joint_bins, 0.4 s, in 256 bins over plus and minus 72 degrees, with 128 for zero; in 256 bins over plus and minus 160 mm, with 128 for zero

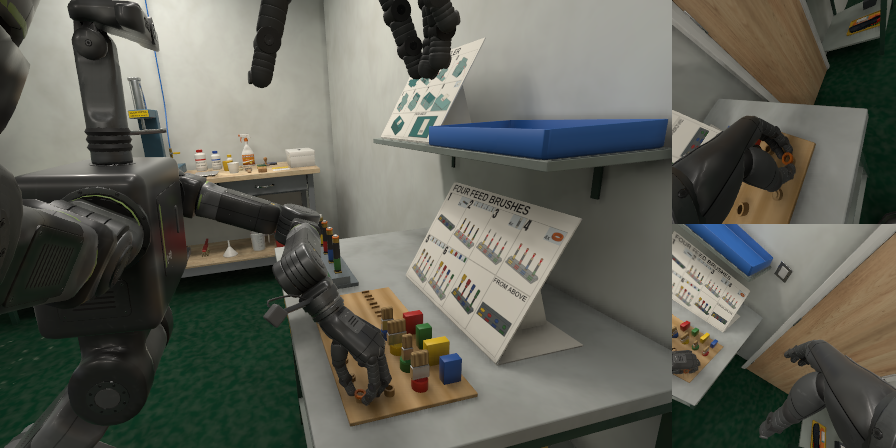R joints 153 72 -85 94 -81 115 -156, 325 -424 497, 1 0 -100, 100 -1 1, 96, tips 15 -12 123, 21 106 124, 4 106 125, -13 107 122, -28 104 102. L joints 73 -5 -90 95 36 -75 63, 375 -206 26, 0 0 -100, -77 64 0, 14, tips 15 -33 124, 24 -62 125, 6 -61 125, -10 -41 63, -22 -39 57. Torso joints 252. Base. Camera 255 -701 462, 19 94 -28, 97 -22 -7

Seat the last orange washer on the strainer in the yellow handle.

128 128 128 128 128 128 128 255 128 128 128 128 128 128 128 128 128 128 128 128 128 128 128 134 139 135 144 135 120 128 30 128 128 128 128 128 128 128 128 128 128 128 128 128 128 128 129 128 128 128
